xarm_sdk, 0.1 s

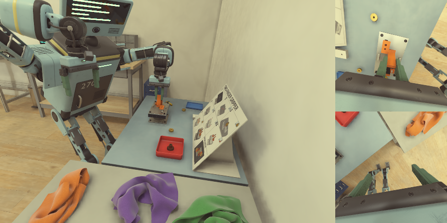R 408 -288 293, 0 0 -100, 0 -100 0, 110. L 502 113 154, 1 -1 -100, -93 -38 0, 21. Base. Camera 988 -684 531, -42 79 -45, 87 50 7
right.set_servo_cartesian([407.5, -287.6, 293.2, -180.0, -0.2, 0.0])
right.set_gripper_position(850)
left.set_servo_cartesian([502.2, 113.1, 153.8, -179.9, -0.5, -67.9])
left.set_gripper_position(163)
base.move(0.0, 0.0, 0.0)

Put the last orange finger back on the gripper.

right.set_servo_cartesian([407.4, -288.0, 293.2, -180.0, -0.2, 0.0])
left.set_servo_cartesian([502.8, 117.1, 147.8, -179.8, -0.4, -67.9])
left.set_gripper_position(78)
